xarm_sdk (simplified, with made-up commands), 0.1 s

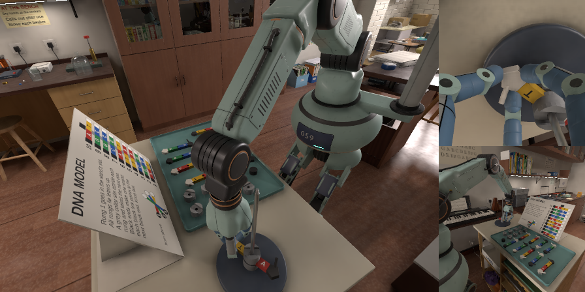R 578 101 51, -3 6 -100, -31 95 6, 19, tips 0 -18 146, 16 8 146, -13 9 145. Base. Camera 754 290 520, -51 -62 -60, -75 66 -5
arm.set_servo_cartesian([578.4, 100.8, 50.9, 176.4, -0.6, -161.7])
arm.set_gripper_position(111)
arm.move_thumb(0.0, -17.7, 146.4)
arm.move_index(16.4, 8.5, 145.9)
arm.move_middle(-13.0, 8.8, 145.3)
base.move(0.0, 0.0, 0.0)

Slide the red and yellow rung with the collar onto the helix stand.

arm.set_servo_cartesian([578.4, 100.8, 49.5, 176.4, -0.6, -161.7])
arm.set_gripper_position(23)
arm.move_thumb(0.5, -12.1, 144.4)
arm.move_index(6.3, 3.0, 140.8)
arm.move_middle(-7.6, 7.2, 143.3)
base.move(0.1, 0.0, 0.0)
